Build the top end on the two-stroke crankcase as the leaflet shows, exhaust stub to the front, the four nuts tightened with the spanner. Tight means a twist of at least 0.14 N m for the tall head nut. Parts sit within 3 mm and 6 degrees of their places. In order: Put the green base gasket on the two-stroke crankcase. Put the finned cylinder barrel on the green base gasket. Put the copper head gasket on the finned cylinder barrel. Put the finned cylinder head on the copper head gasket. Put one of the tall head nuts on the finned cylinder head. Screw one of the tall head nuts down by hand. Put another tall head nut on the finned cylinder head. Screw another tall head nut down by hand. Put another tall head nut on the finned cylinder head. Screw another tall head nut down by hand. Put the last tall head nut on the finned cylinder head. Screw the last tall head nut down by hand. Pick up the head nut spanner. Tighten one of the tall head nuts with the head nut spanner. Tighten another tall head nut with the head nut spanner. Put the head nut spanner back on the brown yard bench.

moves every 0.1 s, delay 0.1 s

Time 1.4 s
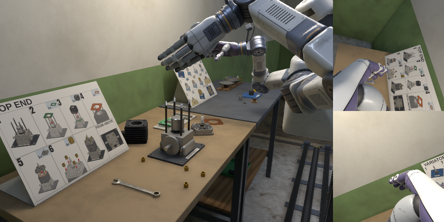C517 R552530573414541469456474586096t515488623i521606624m504606625r487607622l472604602e636573620 L507513441435540565549458576096t515512623i521394624m504394625r487393622l472396602e587523366

hold
R500498500 L500498500
R500494500e500494500 L500494500e500494500
R500487500e501487500 L500487500e500487500
R500481500e501480500 L500481500e500480500
R501476500e499476500 L501475500e500477501
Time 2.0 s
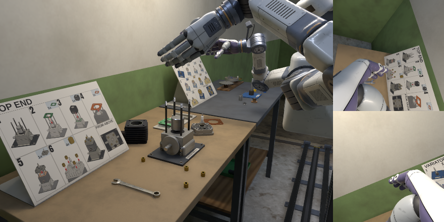C517 R552525573414541469456474586096t515488623i521606624m504606625r487607622l472604602e636568620 L507508441435540565549458576096t515512623i521394624m504394625r487393622l472396602e587518367

R500474500e497475500 L500473500e499476501
R500475500e497476500 L500475500e499477501
R500477500e498478500 L499478500e500479500
R500480500e500481500 L500480500e500480500
R500479500e500479500 L500479500e500479500
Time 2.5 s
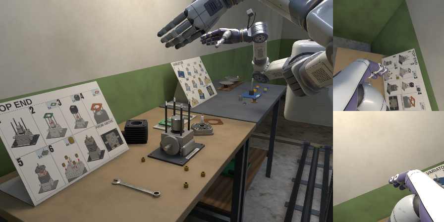C517 R552513573415541469456474586096t515488623i521606624m504606625r487607622l472604602e635556620 L507496441435540565549458576096t515512623i521394624m504394625r487393622l472396602e587507367

R500480500e501480500 L500480500e500480500
R500480500e501480500 L500481500e500480500
R500480500e501480500 L500480500e500479500
R500479500e501479500 L500479500e500479500
R500478500e500478500 L500477500e500478500
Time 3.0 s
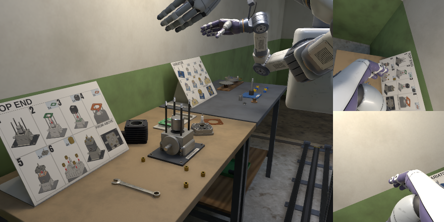C517 R552503573415541469456474586096t515488623i521606624m504606625r487607622l472604602e635546620 L507486441435540565549458576096t515512623i521394624m504394625r487393622l472396602e587496367

R500478500e499478500 L500477500e500478500
R500479500e499479500 L500479500e500479500
R500480500e500480500 L500480500e500480500
R500481500e501481500 L500481500e500480500
R500484500e503482500 L500484500e501482499
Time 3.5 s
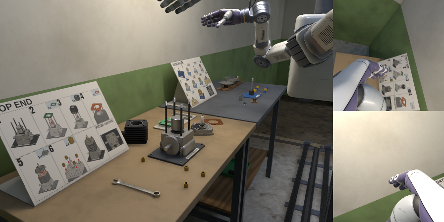C517 R552492573415541469456474586096t515488623i521606624m504606625r487607622l472604602e635535620 L507475440435540565549458576096t515512623i521394624m504394625r487393622l472396602e587486367

R500489500e504487500 L500490500e501487498
R500496500
hold
hold
hold
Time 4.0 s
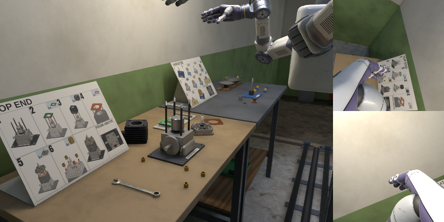C517 R552490573415541469456474586096t515488623i521606624m504606625r487607622l472604602e636532620 L507473441435540565549458576096t515512623i521394624m504394625r487393622l472396602e587482366

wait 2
L501500501
L500502503501501499500
L500505507502503497500e498499501
L499508511504504495500e496498502
L500511516505505493500e493498502
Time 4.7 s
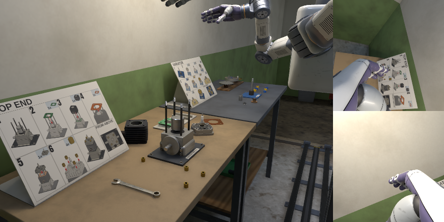C517 R552490573415541469456474586096t515488623i521606624m504606625r487607622l472604602e636532620 L507474442438541567550455574096t515512623i521394624m504394625r487393622l472396602e586482367

L501514520507507491500e491500502
L502516524508508489500e491499502
L503518527510509487500e490498503
L505519530512510484500e488499503
L507519533514510482500e486500503
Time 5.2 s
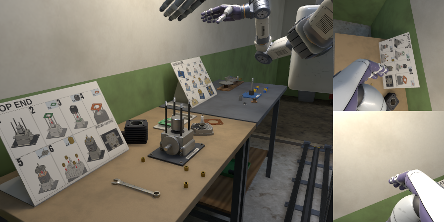C517 R552490573414541469456474586096t515488623i521606624m504606625r487607622l472604602e636532620 L509482454455540579548436560096t515512623i521394624m504394625r487393622l472396602e581481368

L509519535516510481500e485501504
L511517536518510479500e484503504
L513514537520509477500e483503505
L513511536521508474500e481504506
L512507536523506472500e481505506
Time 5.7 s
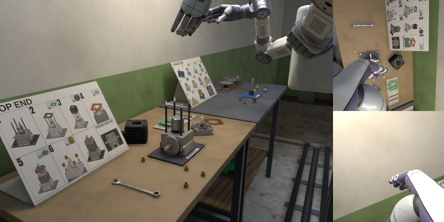C517 R552490573414541469456474586096t515488623i521606624m504606625r487607622l472604602e636532620 L515490473481526595527408530096t515512623i521394624m504394625r487393622l472396602e573482371

L510503534524504469500e480508506
L506500532526502467500e480510506
L501497529526499466500e481511506
L493494525527496464500e482513505
L486494519526494462500e483515505
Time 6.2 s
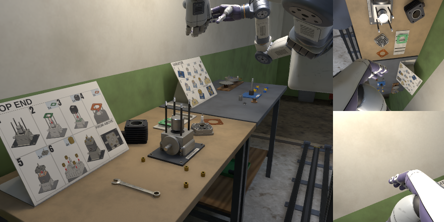C517 R552490573415541469456474586096t515488623i521606624m504606625r487607622l472604602e636532620 L519489489488491599473405488096t515512623i521394624m504394625r487393622l472396602e563486374

L476496514526491460500e484516505
L468500509525488458500e485519505
L459506503523486456500e487522503
L453516497522484455500e489522503
L447527492520481454500e491521503
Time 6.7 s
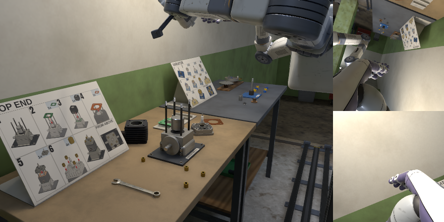C517 R552490573414541469456474586096t515488623i521606624m504606625r487607622l472604602e636532620 L503488494454472584427459446096t515512623i521394624m504394625r487393622l472396602e556496376

L445537486518480453500e494524501
Re503499501 L445548480516479452500e496524501
L448558474514477451500e498525500
Re497502500 L453567470513476451500e501525499
L459570466513476451500e503526499
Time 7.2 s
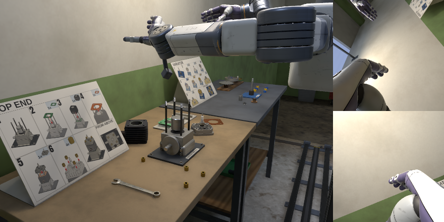C517 R552490573415541469456474586096t515488623i521606624m504606625r487607622l472604602e637532620 L474512484417509555451535420096t515512623i521394624m504394625r487393622l472396602e555507376

L466573464512476450500e504527499
L474568463512477450500
L485564465513478449500e507528499
L495554471514480451500e507529500
L504541480514484455500e507530501
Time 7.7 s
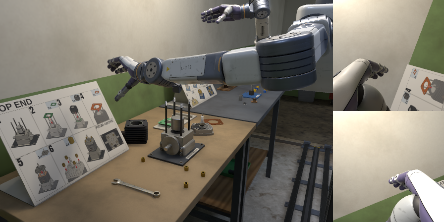C517 R552490573415541469456474586096t515488623i521606624m504606625r487607622l472604602e636532620 L461549465436570532530561427096t515512623i521394624m504394625r487393622l472396602e557519376

L509528487514488459500e506528503
L514520494514492462500e504525504
L517512499513496466500e502520505
L520507503513498469500e501518505
L522500505513500471500e501517506
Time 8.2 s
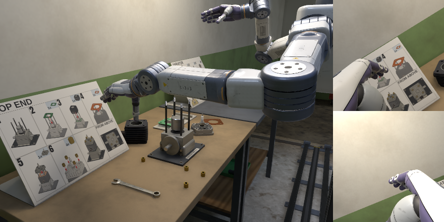C517 R552490573415541469456474586096t515488623i521606624m504606625r487607622l472604602e636532620 L470562461486589544576538447096t515512623i521394624m504394625r487393622l472396602e559531378

L524498507513502473500e501517506
L523493507512504476500e500515506
L523493507511505478500e499513506
L521490506510505481500e499511506
L519490505509505483500e499511506
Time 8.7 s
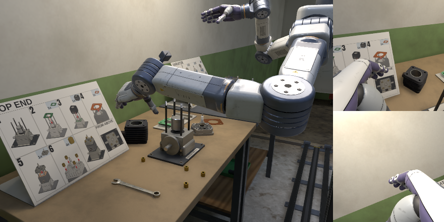C517 R552490573415541469456474586096t515488623i521606624m504606625r487607622l472604602e636532620 L483559465526575561585513448096t515512623i521394624m504394625r487393622l472396602e560538380

L516490504508505486500e499509505
L514491503507505488500e499508505
L512492502505505491500e499506504
L509494501504504494500
L506496501503502496500
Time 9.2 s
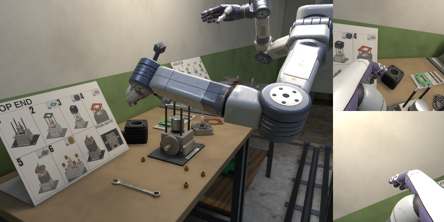C517 R552490573415541469456474586096t515488623i521606624m504606625r487607622l472604602e636532620 L491554467546560566582501442096t515512623i521394624m504394625r487393622l472396602e560542383

L503498500
L501499500500501499500
hold
hold
hold
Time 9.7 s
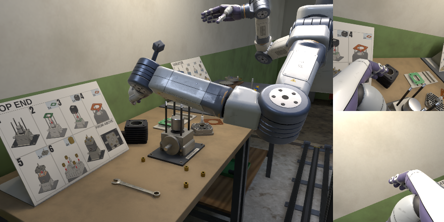C517 R552490573415541469456474586096t515488623i521606624m504606625r487607622l472604602e636532620 L492553467548557566581500441096t515512623i521394624m504394625r487393622l472396602e559542383

R497507500502496498500
R493516500503492496500
R489525501504487494500
R486529501505485493500
R485531501507483493500
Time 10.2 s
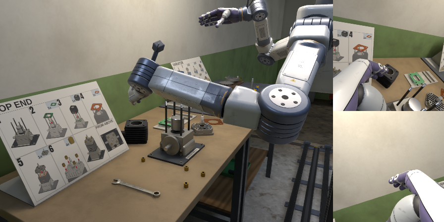C517 R549497573422548460444473578096t515488623i521606624m504606625r487607622l472604602e643536621 L492553467548557566581500441096t515512623i521394624m504394625r487393622l472396602e559542383

R484532500507483492500
R485533499507483492500
R484533499506483492500
R484533500506483493500
R484532500507483493500
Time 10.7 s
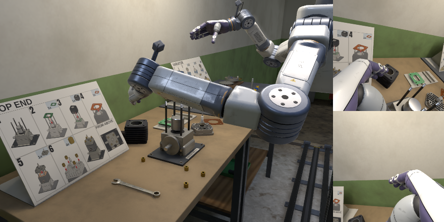C517 R542514572444563446420475555096t515488623i521606624m504606625r487607622l472604602e648538621 L492553467548557566581500441096t515512623i521394624m504394625r487393622l472396602e559542383

R484533499508483493500
R484532499508483493500
R484533498509483495500
R484533498509483496500
R484533498510483497500
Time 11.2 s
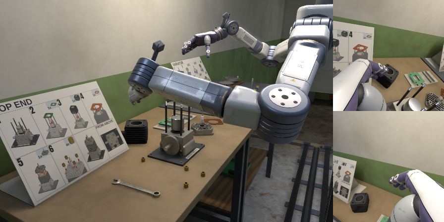C517 R535531571468576443405479525096t515488623i521606624m504606625r487607622l472604602e642538620 L492553467548558566581500441096t515512623i521394624m504394625r487393622l472396602e559542383

R485533498510483498500
R485533498511483498500
R485533498510483498500
R484532497510483498500
R485533497510483498500
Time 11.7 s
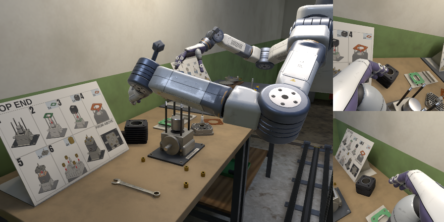C517 R528548571489586450402482492096t515488623i521606624m504606625r487607622l472604602e631541615 L492553467548558566581500441096t515512623i521394624m504394625r487393622l472396602e559542383

R485533497511483499500
R485533497511483499500e476498488
R485534497511483500500
R485533497510484502500
R486534497510483503500
